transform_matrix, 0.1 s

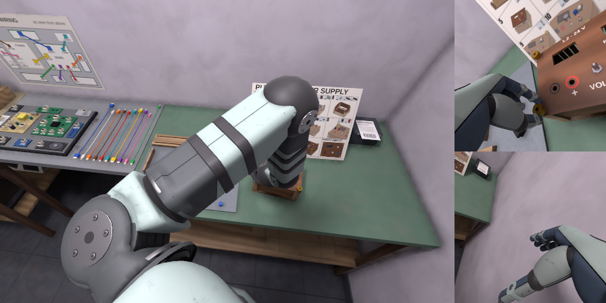R 332 -454 549, 0 0 -100, 100 0 0, 81, tips 13 -10 103, 18 89 104, 3 90 105, -11 90 102. L 472 254 95, -1 1 -100, -54 -84 -1, 2, tips 7 -28 105, 21 -48 107, 6 -37 59, -8 -35 52. Base. Head 43 52. Camera 109 50 763, 45 42 -79, 69 -73 0
right matrix: 0.000 1.000 -0.001 0.332 1.000 0.000 0.002 -0.454 0.002 -0.001 -1.000 0.549; gripper: 0.081; thumb: 0.013 -0.010 0.103; index: 0.018 0.089 0.104; middle: 0.003 0.090 0.105; ring: -0.011 0.090 0.102
left matrix: 0.840 -0.543 -0.005 0.472 -0.542 -0.840 0.010 0.254 -0.010 -0.006 -1.000 0.095; gripper: 0.002; thumb: 0.007 -0.028 0.105; index: 0.021 -0.048 0.107; middle: 0.006 -0.037 0.059; ring: -0.008 -0.035 0.052
base: 0.000 0.000 0.000
head: 0.757 0.906

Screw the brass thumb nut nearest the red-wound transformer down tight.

right matrix: 0.000 1.000 -0.002 0.332 1.000 0.000 0.002 -0.454 0.002 -0.002 -1.000 0.549
left matrix: 0.840 -0.543 -0.006 0.472 -0.543 -0.840 0.010 0.255 -0.010 -0.005 -1.000 0.094; gripper: 0.000; thumb: 0.003 -0.028 0.105; index: 0.025 -0.047 0.106; middle: 0.006 -0.037 0.058
